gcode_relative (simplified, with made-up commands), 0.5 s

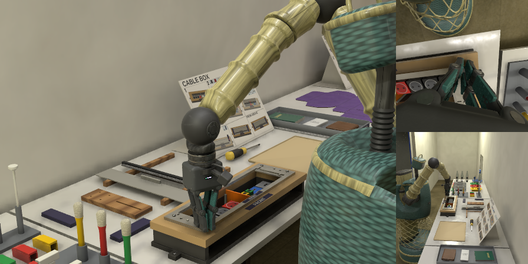R 352 229 94, -2 -1 -100, 16 99 -1, 7. Base. Camera -620 964 698, 77 -57 -30, -60 -80 -2

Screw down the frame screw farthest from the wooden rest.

G91 G1 X1.3 Y3.2 Z-0.2 A-0.1 B-0.3 C-18.7 S0.0
